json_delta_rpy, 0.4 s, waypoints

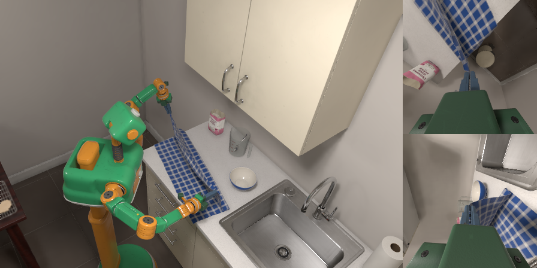R 495 28 185, 55 78 -29, -16 -24 -96, 1. L 165 557 190, 20 18 -96, -98 -5 -21, 2. Camera 493 -1044 1597, -6 72 -69, 99 14 7

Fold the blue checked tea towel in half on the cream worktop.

{"right": {"position": {"x": 71.5, "y": 42.0, "z": 31.9}, "rotation": {"roll": 0.3, "pitch": 0.0, "yaw": -0.9}, "grip": 0.00}, "left": {"position": {"x": 66.6, "y": 40.9, "z": 31.4}, "rotation": {"roll": 2.9, "pitch": -6.6, "yaw": 6.8}, "grip": 0.00}}
